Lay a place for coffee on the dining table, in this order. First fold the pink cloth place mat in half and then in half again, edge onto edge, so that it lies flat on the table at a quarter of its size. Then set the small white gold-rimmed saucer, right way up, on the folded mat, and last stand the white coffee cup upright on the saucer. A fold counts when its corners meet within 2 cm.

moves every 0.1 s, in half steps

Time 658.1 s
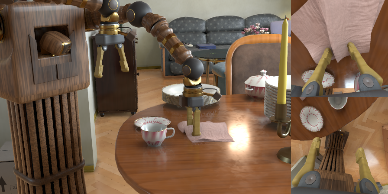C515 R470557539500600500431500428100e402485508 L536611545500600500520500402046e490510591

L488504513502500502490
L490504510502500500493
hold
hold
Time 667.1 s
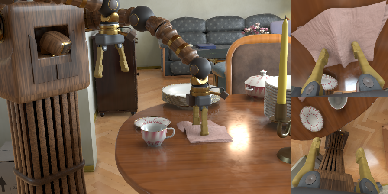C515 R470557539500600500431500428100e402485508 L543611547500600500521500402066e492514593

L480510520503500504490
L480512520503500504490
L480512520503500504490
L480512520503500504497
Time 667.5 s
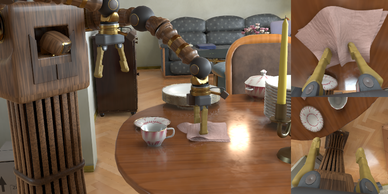C515 R470557539500600500431500428100e402485508 L543611547500600500521500402047e492514593

hold
hold
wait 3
L480512520503500504490
L480512520503500504490
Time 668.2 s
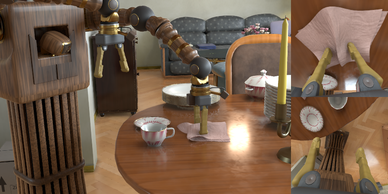C515 R470557539500600500431500428100e402485508 L543611547500600500521500402045e492514593

L478512521503500504490
L478512521503500504490
L480510520505500503490
L479510518503498504490
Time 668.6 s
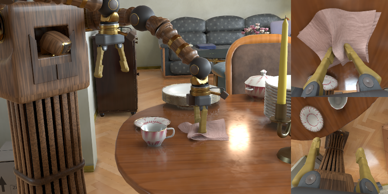C515 R470557539500600500431500428100e402485508 L543611547500600500520500402022e492514593

L479510518503498504490
L479510518503500504492
L479508518503500504492
L481508518
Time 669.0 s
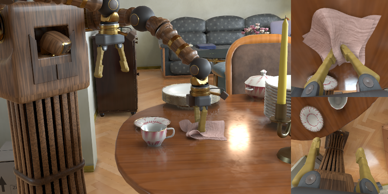C515 R470557539500600500431500428100e402485508 L543612547500600500521500402007e492514593

hold
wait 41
L486488509496500501500
L490466500487500498500
L494442491479500496500
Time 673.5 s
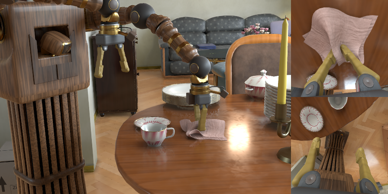C515 R470557539500600500431500428100e402485508 L543609547501600496521496402007e493512593

L497426484474500495495
L498418482472500493500e515460523
L502416479470500492500e517460531
L503420483463500491500
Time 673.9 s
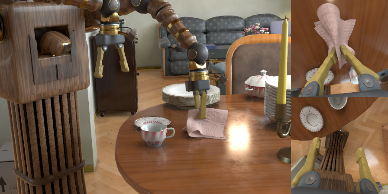C515 R470557539500600500431500428100e402485508 L543598543504598482520481404003e494498598

L500432492457500490500
L496460509451500490500
L491490526447500490500
L488516541449500490500
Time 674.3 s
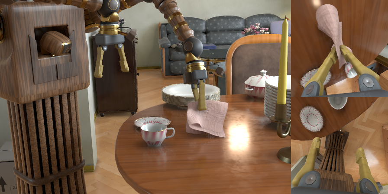C515 R470557539500600500431500428100e402485508 L543592544509590458519457412003e500489611

L486528550455500491500
L484536554468500492500
L484540554478500494500
L486542554487500497500
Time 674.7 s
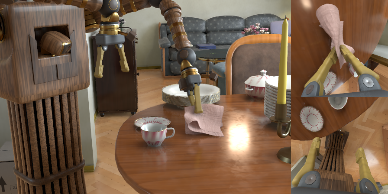C515 R470557539500600500431500428100e402485508 L541598552512581443517442421003e509495630

L486546552491500498500
L488546549494500499500
L487544547
L488542543
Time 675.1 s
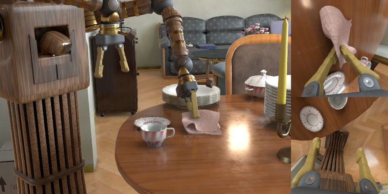C515 R470557539500600500431500428100e402485508 L540605559513579440517439423003e512502640

L491536537
L493526526
hold
hold
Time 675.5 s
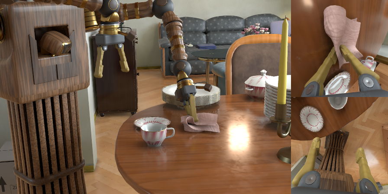C515 R470557539500600500431500428100e402485508 L539609563513579440517438423003e513506644

hold
L497502505
hold
L495500505500500500533
L495492513
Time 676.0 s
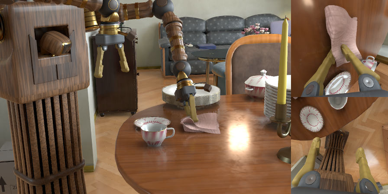C515 R470557539500600500431500428100e402485508 L539610563513579440517438423016e513507645

L494480522
L488480543
L486478560
L489456555
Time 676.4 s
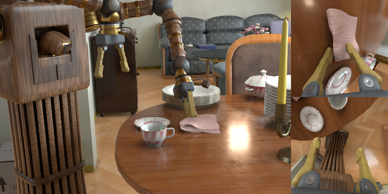C515 R470557539500600500431500428100e402485508 L538606569513578439517438423036e513504649

L488434543504500501500
L494422522521500504500
L501420504540500508500
L511432483559500510500
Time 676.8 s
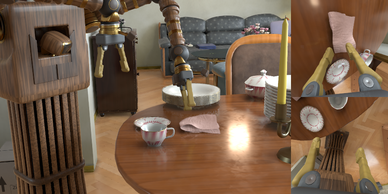C515 R470557539500600500431500428100e402485508 L537596572510585448518447417036e510490647

L516446470570500512500
L517456462574498514500
L514462458572498514500
L507470462561500510500
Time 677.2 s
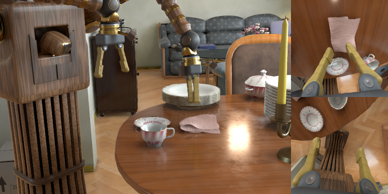C515 R470557539500600500431500428100e402485508 L540591568504598479521479405036e497479614

L502476471546500507500
L499486484529500504500
hold
L496496501
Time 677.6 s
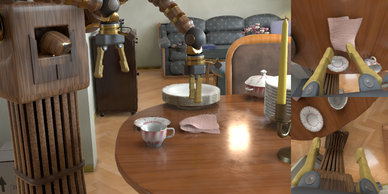C515 R470557539500600500431500428100e402485508 L541588563500600500521500402036e490483601

hold
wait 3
L498496502
hold
L498496502
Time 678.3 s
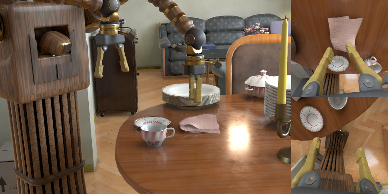C515 R470557539500600500431500428100e402485508 L541588563500600500521500402036e490483601

hold
hold
L498496502500512500540
L500496500500528500540
L504492499500550500540
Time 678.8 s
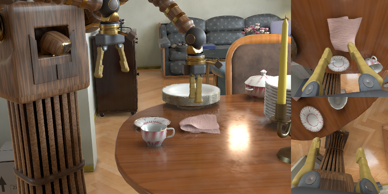C515 R470557539500600500431500428100e402485508 L541588563500600500516500401055e490483601

L504492497498570500539
L505490497500588500500
L507488496500598500500
L507488494500602500500
